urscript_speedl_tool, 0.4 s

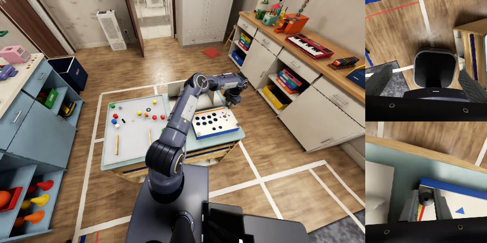R 329 685 586, 1 100 0, 55 0 -84, 23. L -467 378 -149, 0 100 0, 12 0 99, 110. Base. Head -83 57. Camera 755, 0 84 55, 100 0 0

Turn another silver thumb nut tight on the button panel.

speedl(in_tool([-0.001, 0.000, 0.000, 0.00, 0.00, 2.00]), a=5) # right
rq_move(255) # right
speedl(in_tool([0.000, 0.000, 0.000, 0.00, 0.00, 0.00]), a=5) # left
rq_move(0) # left
set_base([0.000, 0.000, 0.000])
set_head([0.00, 0.00])
